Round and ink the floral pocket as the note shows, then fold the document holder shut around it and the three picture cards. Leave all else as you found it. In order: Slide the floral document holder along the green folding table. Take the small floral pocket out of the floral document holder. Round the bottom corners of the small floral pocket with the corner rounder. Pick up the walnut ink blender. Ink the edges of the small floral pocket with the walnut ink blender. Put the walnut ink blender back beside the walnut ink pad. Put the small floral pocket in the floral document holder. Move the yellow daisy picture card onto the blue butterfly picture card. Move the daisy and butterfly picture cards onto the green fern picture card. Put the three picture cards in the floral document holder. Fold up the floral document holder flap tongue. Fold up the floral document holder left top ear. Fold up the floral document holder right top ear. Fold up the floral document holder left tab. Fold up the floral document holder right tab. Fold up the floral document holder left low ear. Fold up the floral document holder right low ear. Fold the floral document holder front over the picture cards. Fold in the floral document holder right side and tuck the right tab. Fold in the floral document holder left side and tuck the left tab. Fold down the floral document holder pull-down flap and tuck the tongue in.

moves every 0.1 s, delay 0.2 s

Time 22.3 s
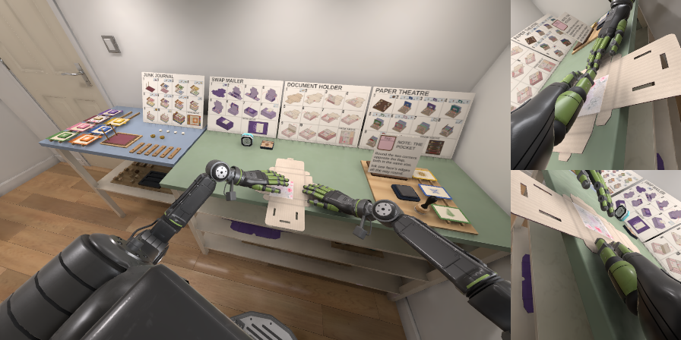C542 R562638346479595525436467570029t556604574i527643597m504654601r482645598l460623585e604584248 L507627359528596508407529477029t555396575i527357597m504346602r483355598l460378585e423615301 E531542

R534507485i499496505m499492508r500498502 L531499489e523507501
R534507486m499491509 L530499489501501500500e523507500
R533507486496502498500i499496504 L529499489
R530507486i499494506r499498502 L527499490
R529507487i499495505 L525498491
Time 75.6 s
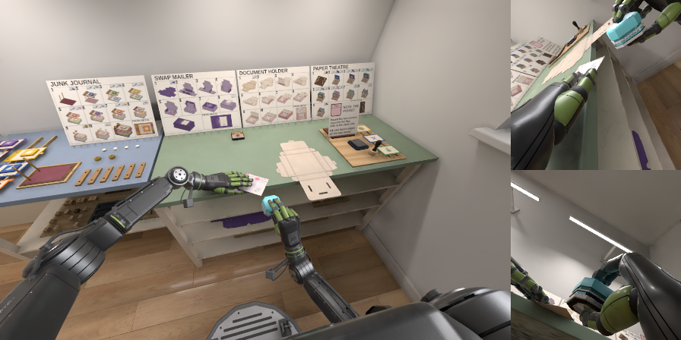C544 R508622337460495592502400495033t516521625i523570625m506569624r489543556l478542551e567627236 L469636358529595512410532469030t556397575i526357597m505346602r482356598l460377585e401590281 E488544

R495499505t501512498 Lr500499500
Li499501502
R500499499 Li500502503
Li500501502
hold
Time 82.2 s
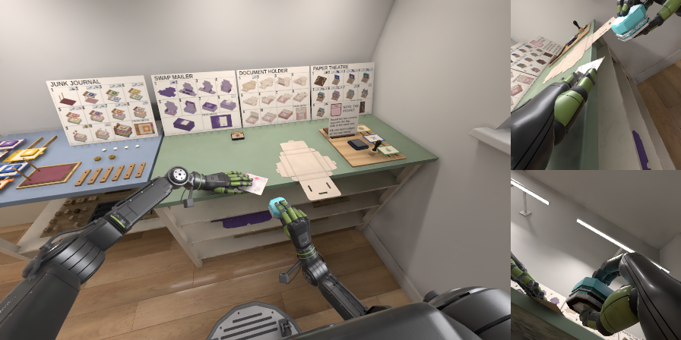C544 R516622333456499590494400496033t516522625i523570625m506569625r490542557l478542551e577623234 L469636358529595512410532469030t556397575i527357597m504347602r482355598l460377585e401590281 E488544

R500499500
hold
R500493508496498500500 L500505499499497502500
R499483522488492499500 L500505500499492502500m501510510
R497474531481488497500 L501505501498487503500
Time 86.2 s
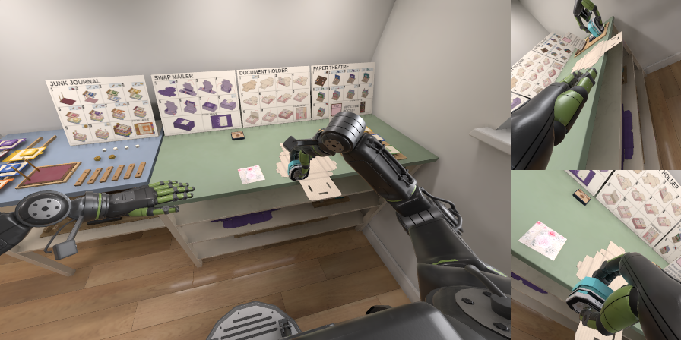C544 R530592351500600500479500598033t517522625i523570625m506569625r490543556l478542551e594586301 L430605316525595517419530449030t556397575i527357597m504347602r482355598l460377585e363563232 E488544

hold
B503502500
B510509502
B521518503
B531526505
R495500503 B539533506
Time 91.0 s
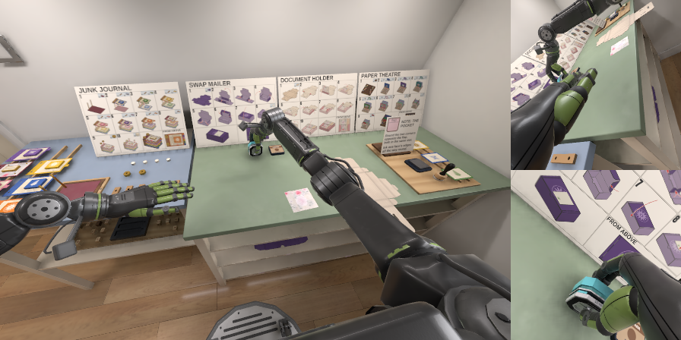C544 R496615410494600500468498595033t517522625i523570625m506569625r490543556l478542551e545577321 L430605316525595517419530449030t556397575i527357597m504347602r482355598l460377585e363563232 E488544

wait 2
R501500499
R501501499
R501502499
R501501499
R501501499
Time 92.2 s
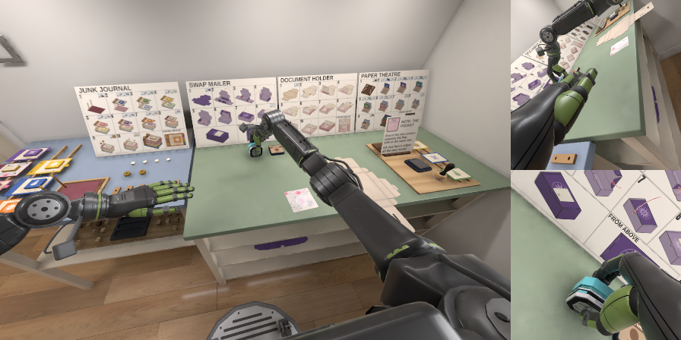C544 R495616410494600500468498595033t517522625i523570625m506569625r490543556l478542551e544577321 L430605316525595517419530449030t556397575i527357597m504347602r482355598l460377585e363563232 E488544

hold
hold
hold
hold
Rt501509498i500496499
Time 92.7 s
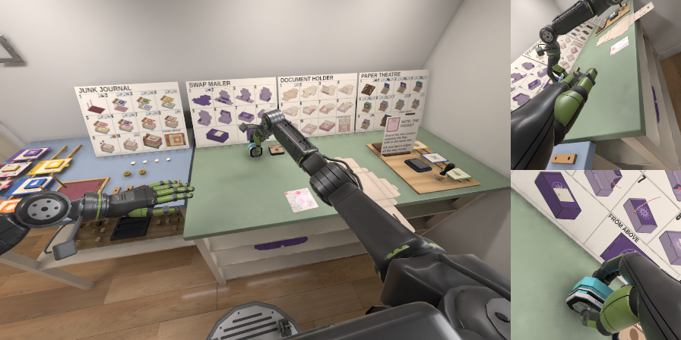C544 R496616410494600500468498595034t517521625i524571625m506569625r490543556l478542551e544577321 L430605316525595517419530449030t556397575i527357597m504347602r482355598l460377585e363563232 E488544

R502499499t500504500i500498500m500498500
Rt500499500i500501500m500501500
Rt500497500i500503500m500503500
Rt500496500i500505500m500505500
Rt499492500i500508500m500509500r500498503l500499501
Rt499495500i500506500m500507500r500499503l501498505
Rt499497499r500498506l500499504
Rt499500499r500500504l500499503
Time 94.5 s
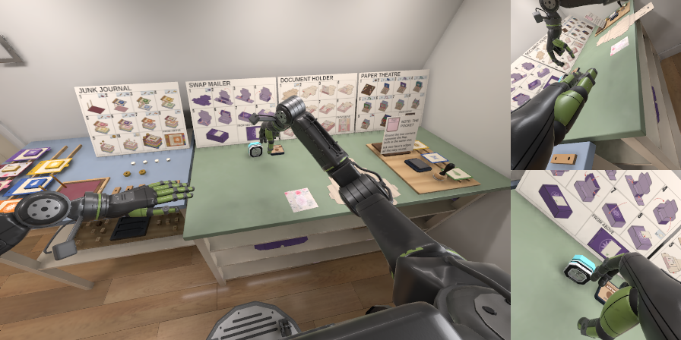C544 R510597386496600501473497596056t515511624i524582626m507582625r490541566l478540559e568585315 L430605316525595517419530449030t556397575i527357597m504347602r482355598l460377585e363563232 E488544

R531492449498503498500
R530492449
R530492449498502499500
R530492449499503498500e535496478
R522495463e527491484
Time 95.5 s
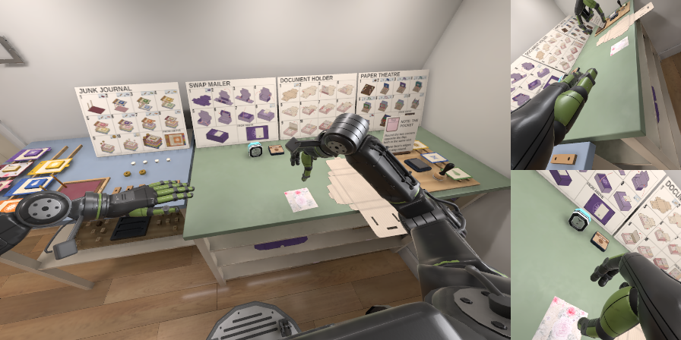C544 R531592350500600500480500598056t515511624i524582626m507582625r490540566l479539560e595586300 L430605316525595517419530449030t556397575i527357597m504347602r482355598l460377585e363563232 E488544

B500499500
B499494499
B496485499
B494474498
B492465497
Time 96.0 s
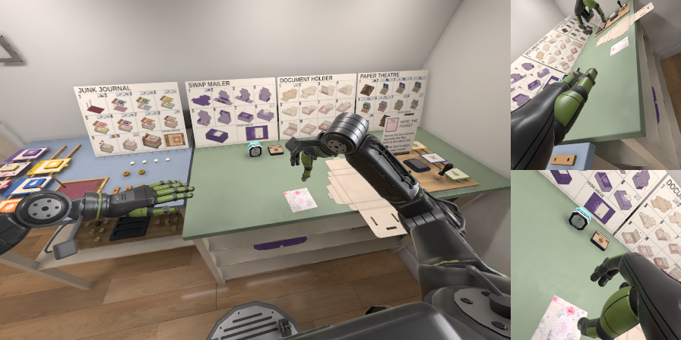C544 R532592350500600500479500598056t515511624i524582626m507582625r490540566l479539560e596586300 L430605316525595517420530449030t556397575i527357597m504347602r482355598l460377585e364563232 E488544

B490457497
B488450496
B487443496
B486439495
B485436495
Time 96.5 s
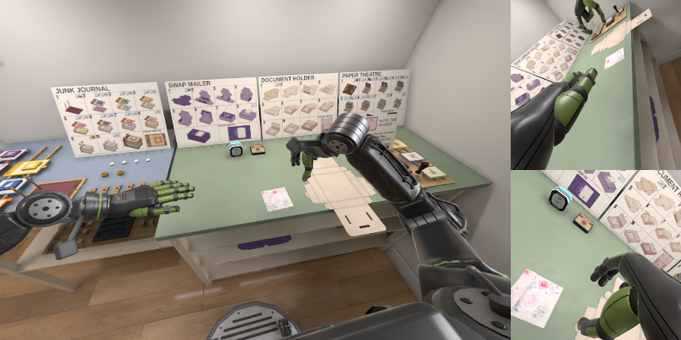C544 R532592350500600500480500598056t515511624i524582626m507582625r490540566l479539560e596586300 L430605316525595517419530449030t556397575i527357597m504347602r482355598l460377585e363563232 E488544

B485434495
B485433495
B485434495
B485437495
B486442495
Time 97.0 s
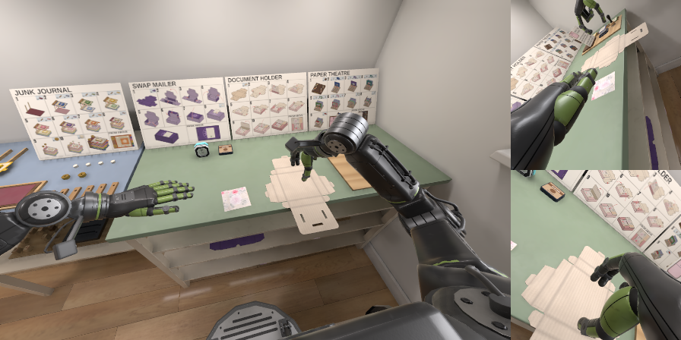C544 R531592350500600500480500598056t515511624i524582626m507582625r490540566l479539560e595586300 L430605316525595517419530449030t556397575i527357597m504347602r482355598l460377585e362563232 E488544

B488448495
B490454496
B491462497
B493471498
B495480499
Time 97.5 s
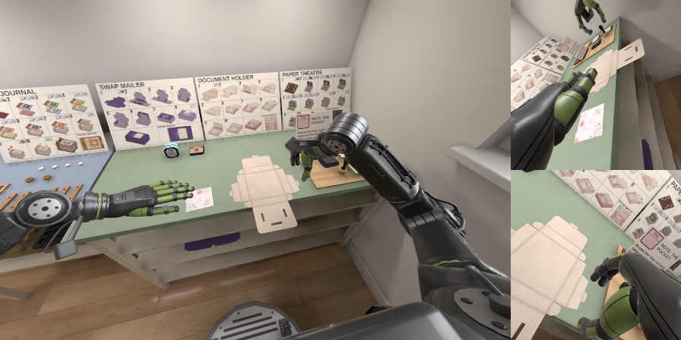C544 R531592350499600500480500598056t515511624i524582626m507582625r490540566l479539560e594586300 L429605316524596517419530449030t556397575i527357597m504347602r482355598l460377585e362563232 E488544

B498489500
hold
hold
hold
hold
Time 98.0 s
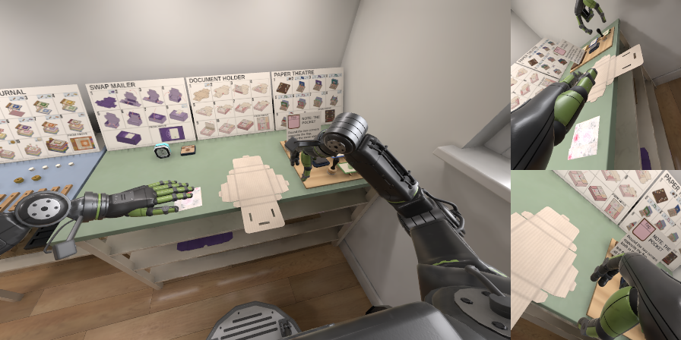C544 R531592350500600500479500598056t515511624i524582626m507582625r490540566l479539560e594586300 L430605316525595517419530449030t556397575i527357597m504347602r482355598l460377585e362563232 E488544

hold
R528500505500501500500 L493508512500506501500
R553500512500502500500 L483518525500512501500
R564500515500503500500 L481521530500515500500
R563500514501503500500 L481521529500515500500
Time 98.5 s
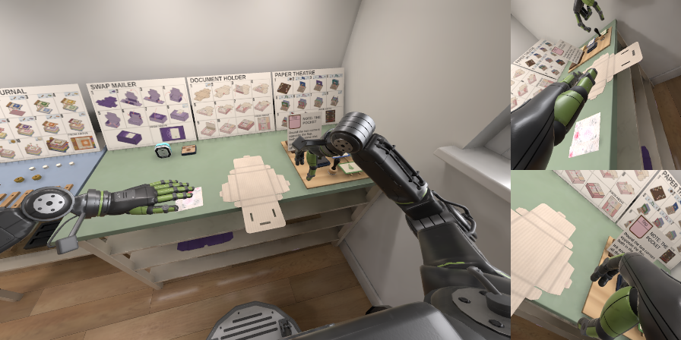C544 R542593352500600500481500598056t515511624i524582626m507582625r490540566l479539560e603584294 L426609322525596515415529456030t556397575i527357597m504347602r482355598l460377585e364567238 E488544

R563500514501503500500 L480521529500514500500
R563499514500503500500 L480521529500514501500
R562499514500503500500 L480521529500515501500
R558500513501503500500 L481519527500514501500
R537500508 L488512517500508501500
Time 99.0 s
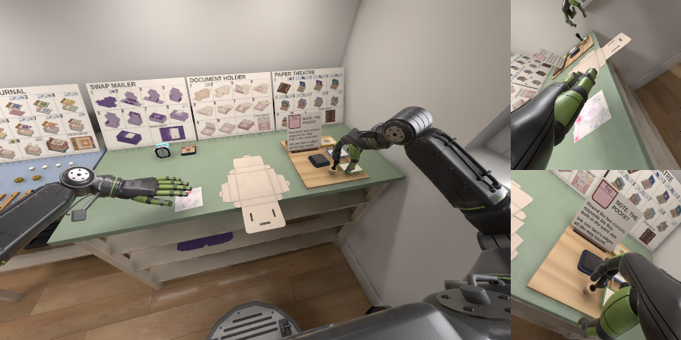C544 R575593360500600499486500599056t515511624i524582626m507582625r490540566l479539560e617573277 L416620337529595507406530481030t556397575i527357597m504347602r482355598l460377585e374577260 E488544

hold
R500498498
hold
hold
hold
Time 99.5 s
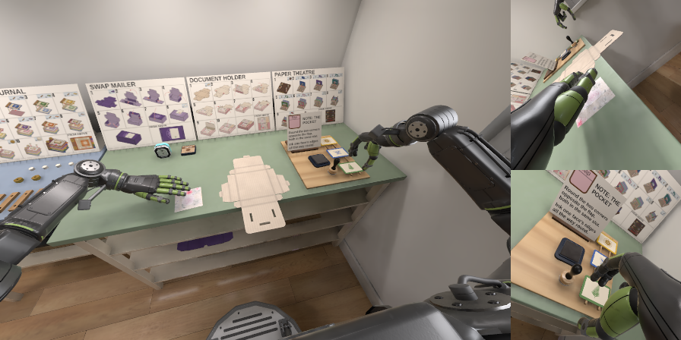C544 R585593363500600500488500599056t515511624i524582626m507582625r490540566l479539560e620570274 L413623341529596505405529488030t556397575i527357597m504347602r482355598l460377585e379578267 E488544

R499500499
R498500499 L499500500
R498499498
hold
hold
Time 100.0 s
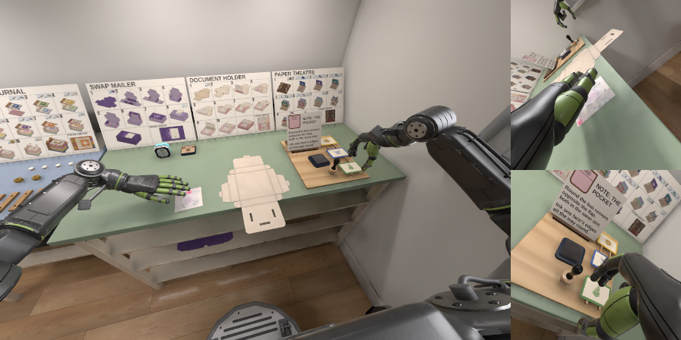C544 R584594362500600500488500599056t515511624i524582626m507582625r490540566l479539560e619571274 L412624342529596505405529488030t556397575i527357597m504347602r482355598l460377585e379578267 E488544

hold
R489502514e485518521
R478505529t500501500e473527538 L500499499
R474511532t500505500i500498500m500498500r500500499l500500499
R481518524500500499500t500503500i500497500m500497500r499500500l500501500
R490527512t500504500i500498500
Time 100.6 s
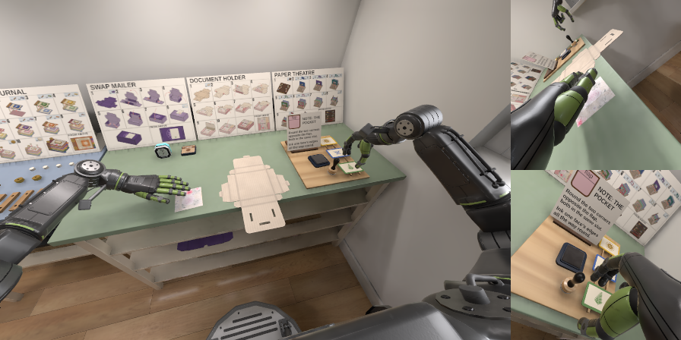C544 R579595370499600500488500599056t515512624i524582626m507582625r490540566l479539560e611578285 L412624342529596505405529488030t556397575i527357597m504347602r482355598l460377585e379578267 E488544

R497532503t500499500m499500500r500500501l500500501
R500531498t500499500i500499500m500499500
R500526499t500499500
R499522500
R499519499
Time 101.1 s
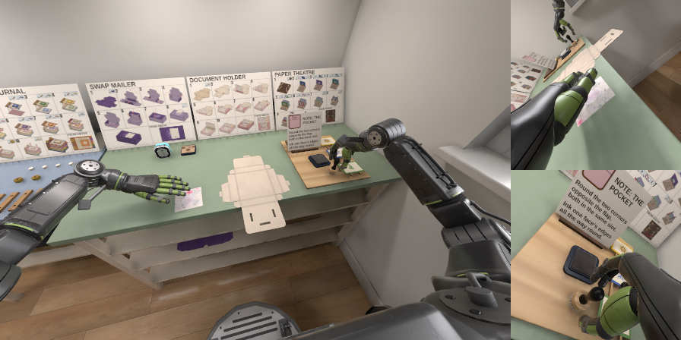C544 R575611375500600500488500599051t515514624i524580626m506580625r490540566l479539560e608585285 L413624342529596505405529488030t556397575i527357597m504347602r482355598l460377585e379578267 E488544

R500511498
R500503499
hold
hold
R500498499
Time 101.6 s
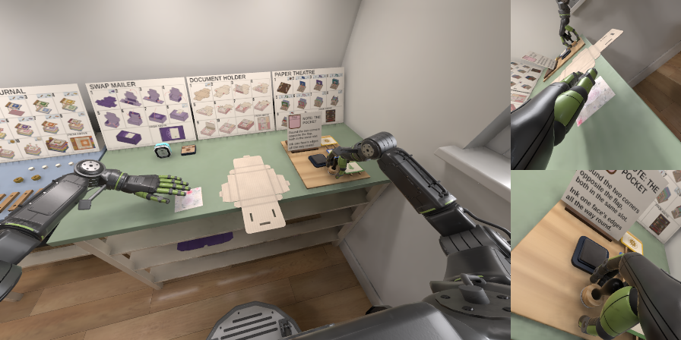C544 R575618375500600500488500599050t515514624i524579626m507579625r490540566l479539560e608587283 L413624342529596505405529488030t556397575i527357597m504347602r482355598l460377585e379578267 E488544

hold
hold
R501497499
hold
R500498499
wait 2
Rt500512500i500488500m500488500
hold
Rt500511500i500487500m500488500
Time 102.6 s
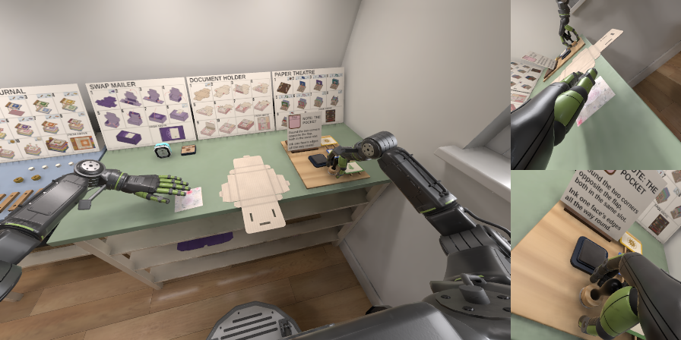C544 R575617375500600500488500599050t515514624i524579626m507579625r490540566l479539560e608586283 L413624342529596505405529488030t556397575i527357597m504347602r482355598l460377585e379578267 E488544

Rt500510500m500493500
Rt500502499i500497499m500499499l500500499
Rt501510497i499495498m499496498r500500498l500500498
Rt502518494i498491497m499493496r500500497l501500497
Rt502520494m499492497r500500497
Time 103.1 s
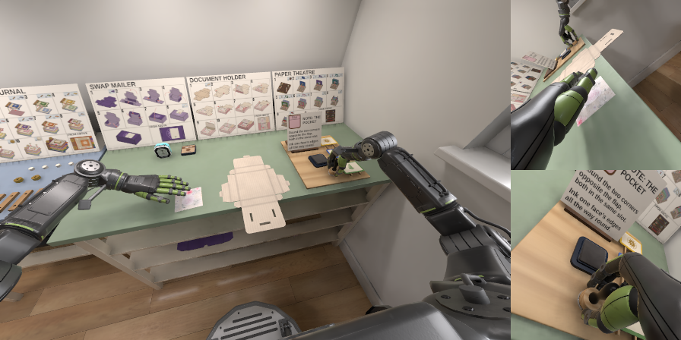C544 R575617375500600500488500599029t515524625i524567626m507567625r490540566l478539560e608586283 L413624342529596505405529488030t556397575i527357597m504347602r482355598l460377585e379578267 E488544

Rt502520495i498489497m500490497r500500497l501501497
Rt502519495i499488497r500500497
Rr500500497l500500498
Rm500491497r500500497l500500498
hold
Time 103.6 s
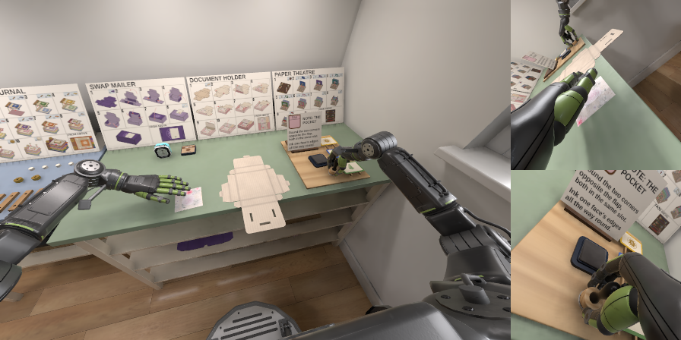C544 R575617375500600500488500599026t515525624i524567626m506566625r490540561l479540555e608586283 L413624342529596505405529488030t556397575i527357597m504347602r482355598l460377585e379578267 E488544

R499490500i498489497r500501497l500501498
R498474502
R494469513
R485478533r500501499l500501498
R480493542
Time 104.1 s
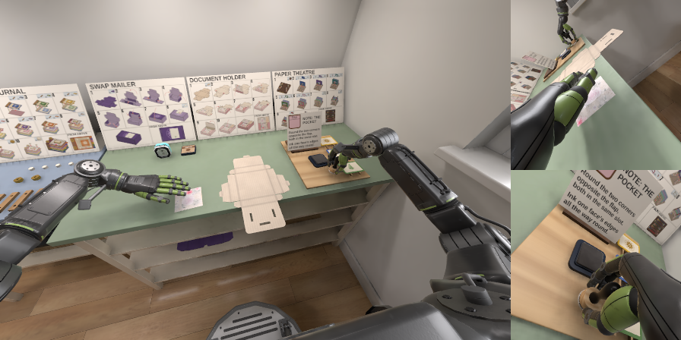C544 R575611376500600500488500599026t515525624i524566626m506566625r490541558l479541553e607584287 L413624342529596505405529488030t556397575i527357597m504347602r482355598l460377585e379578267 E488544

R481506537
R488514524r499501499
R495517510
R500514501
hold
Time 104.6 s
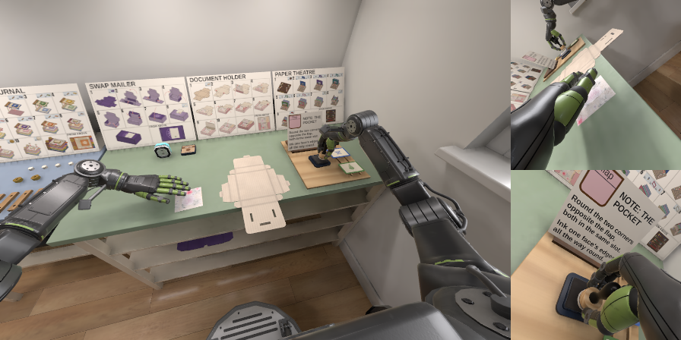C544 R567611393500600500487500599026t515525624i524566626m506566625r490542557l478541551e594586300 L413624341529596505405529488030t556397575i527357597m504347602r482355598l460377585e379577266 E488544

hold
R500503499
hold
hold
R498494498
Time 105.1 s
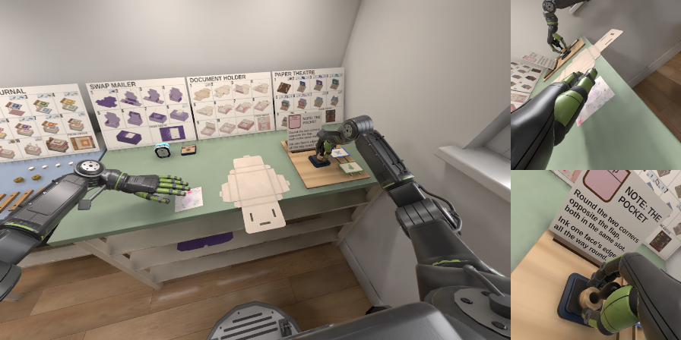C544 R567614394500600501488499599026t515525624i524566626m506566625r490542556l478541551e594587301 L413624342529596505405529488030t556397575i527357597m504347602r482355598l460377585e379578267 E488544

R495478497
R480470491
R458477480
R441487473
R437492471
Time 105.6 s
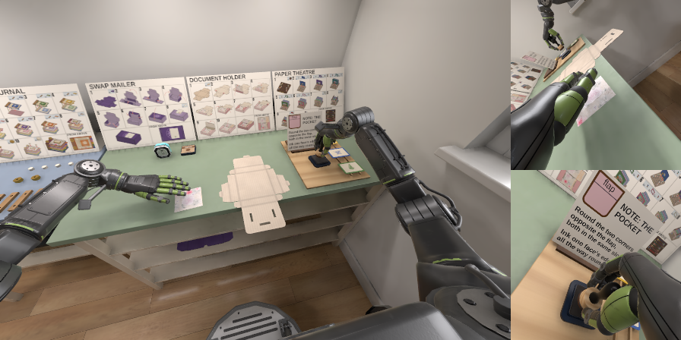C544 R558605390500600500488500599026t515525624i524566626m506566625r490542556l478541551e592586302 L413624342529596505405529488030t556397575i527357597m504347602r482355598l460377585e379577266 E488544

R436493472499500500500
R436494472
R436494471
R436495471
R436497471e460504513
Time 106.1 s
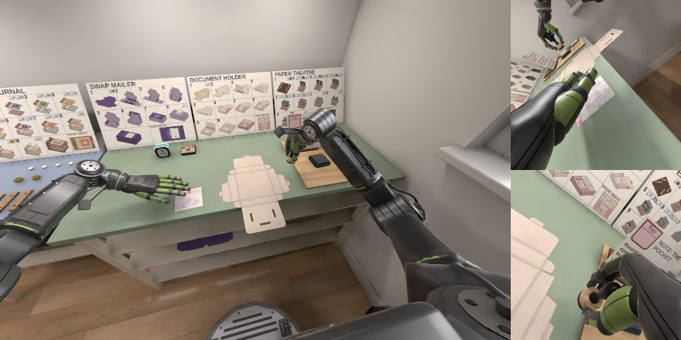C544 R524602375500600500488500599026t515525624i524566626m506566625r490542556l478541551e578591308 L413624342529596505405529488030t556397575i527357597m504347602r482355598l460377585e379578267 E488544

R436500472
R437503472
R437506472
R437509472e453501503
R437511472e459489507
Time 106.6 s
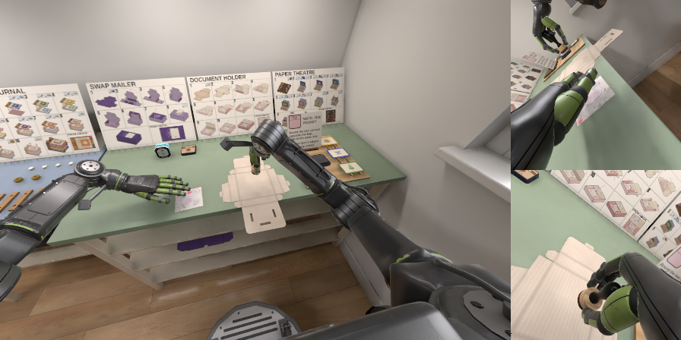C544 R489603360500600500488500599026t515525624i524566626m506566625r490542556l478541551e554594313 L413624342529596505405529488030t556397575i527357597m504347602r482355598l460377585e380578267 E488544

R438511472e463478511
R439512473e462473511
R453509479e467481505
R478504489
hold
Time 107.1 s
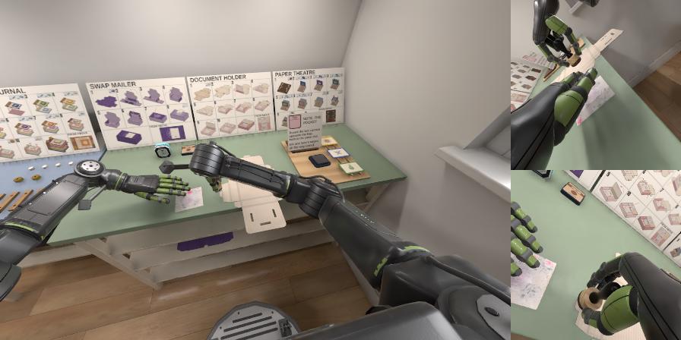C544 R457609346501600500488500599026t515525624i524566626m506566625r490542556l478541551e534584317 L413624342529596505405529488030t556397575i527357597m504347602r482355598l460377585e380578267 E488544

hold
hold
hold
hold
R501499500
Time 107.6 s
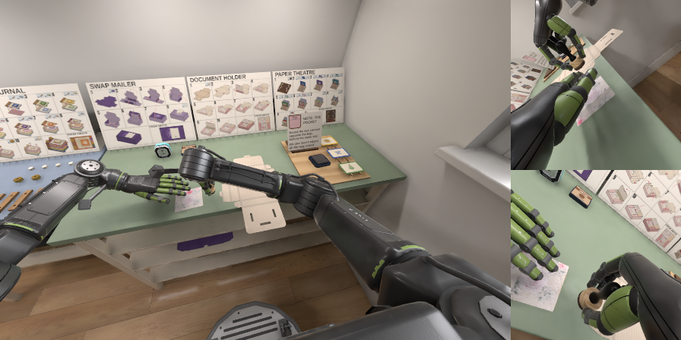C544 R456610346500600500488500599026t515525624i524566626m506566625r490542556l478541551e533584317 L413624342529596505405529488030t556397575i527357597m504347602r482355598l460377585e380577267 E488544

hold
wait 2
R492504508499499499500 L501509500
R483508516498499498500 L500520501500501500500e508505507
R479510520497499497500e478482502 L500524501e509506508
R479510520497498497500e479475504 L500521501
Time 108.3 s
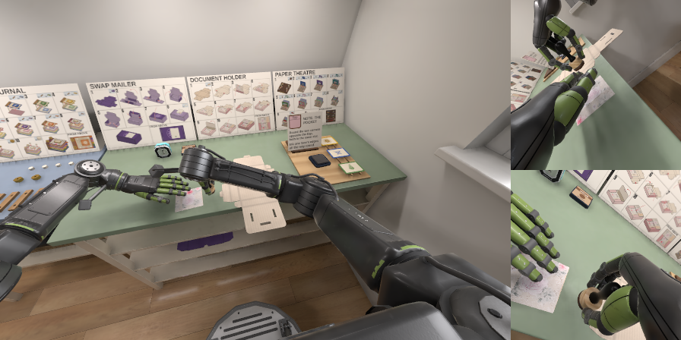C544 R454611349501600499487501599026t515525624i524566626m506566625r490542556l478541551e529583316 L413627342529596505405529488030t556397575i527357597m504347602r482355598l460377585e381579268 E488544

R481510518498498498500t503520495i498488497r500501499e479476502 L502519500
R484509515498498499500e479481499 L502516499
R490509510e486490498 L501510498
R497510504500500500500e494496499
R500507501 Li500503504m501505506
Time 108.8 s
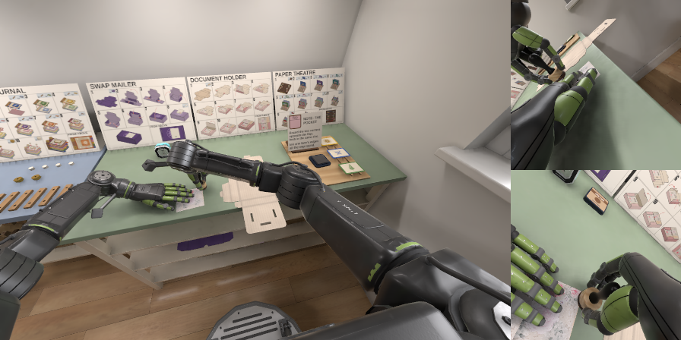C544 R444618358506600494484507598026t515525624i524566626m506566625r490543556l478542551e519573317 L413636343531595505406531489033t556397575i527354594m504343598r482353595l460377585e385582270 E488544

Lm501506507r501504504
Li500504505m501507507
Li500504505m501507508r501504504
Li500505505m501507508
R501501499 Li500505505m501508509r501504504
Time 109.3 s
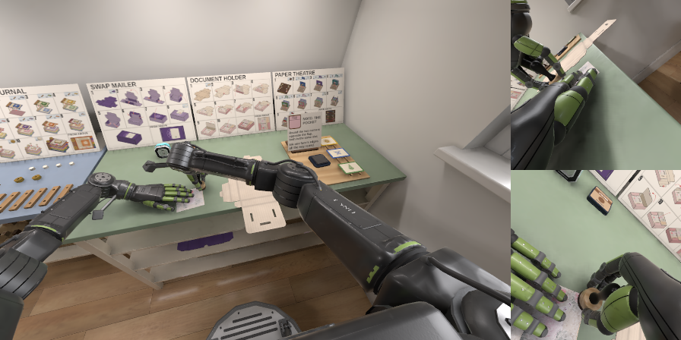C544 R443619359506600494484507598026t515525624i524566626m506566625r490543556l478541551e519573317 L413636343532595506406533489032t556397575i527355595m504344598r482354596l460377585e385582271 E488544

R501501498 Li500505506r501504504
R502501496e502497502 Lm502508509r501504505
R503500492e505496503 Li499505506m501508510
R505500487e507497504 Lm502509510
R505500485e508498503
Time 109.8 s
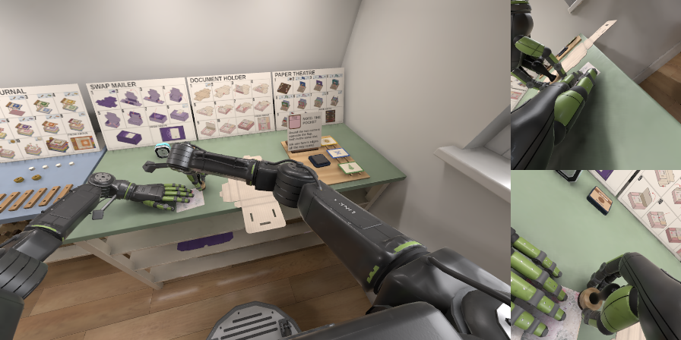C544 R443619358506600494484507599026t515525624i524566626m506566625r490543556l478542551e520571318 L413636343533594506406533489032t556397575i527355596m504345599r482355597l460377585e385582270 E488544

R506500485500500500500e507496504 L500506498i499506506m501510510
R505500486e506496503
R505500486e505496503
R505500486 Lm501510510r500503503
R505500486
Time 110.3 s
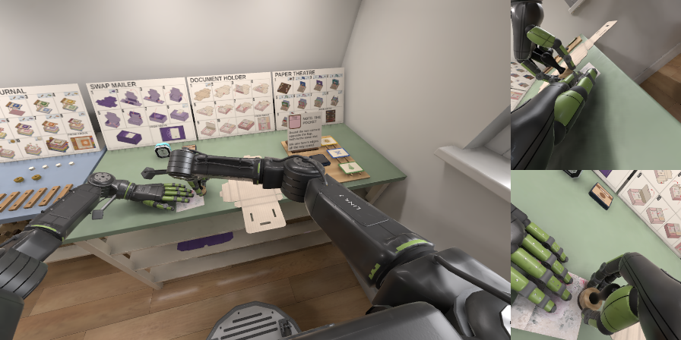C544 R445619351506600495484506599026t515525624i524566626m506566625r490543556l478542551e524570320 L413636343533594506406533489030t556397575i527357597m504346601r483356598l460377585e385582271 E488544

R505501486
R505500486 Lr500502503
R505500486 Li498504505
R505500486 Lm501510511
R505500486 Lr500502502
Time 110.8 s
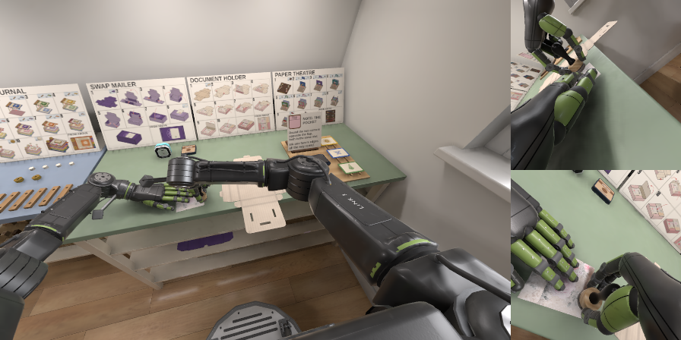C544 R448619344506600494484506599026t516525624i524566626m506566625r490543556l478542551e526571321 L413636343533594506406534489030t556397575i527357597m504346601r482356598l460377585e385582271 E488544

R505500487 Lm502511511
R503500492
hold
hold
R506487501 L499505498m502512511
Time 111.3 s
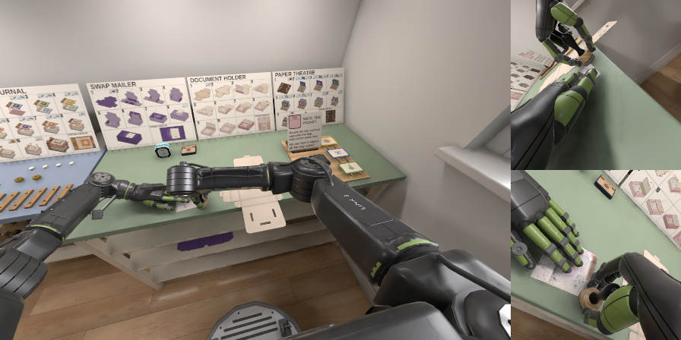C544 R449619338506600494484506599026t516525624i524566626m506566625r490543556l478541551e528572321 L413636343533594506406534489030t556397575i527357597m504346601r482356598l460377585e385582271 E488544

R515474505 L499504498
R532472516501501501500e531486510 Lm502512512r500501501
R547478524501501502500e546488510 L499505497499499505500i499504504
R556482529502501502500e556491507 L500505493498493505500i499504503
R558484530502501502500e557493502 L502505488498486505500
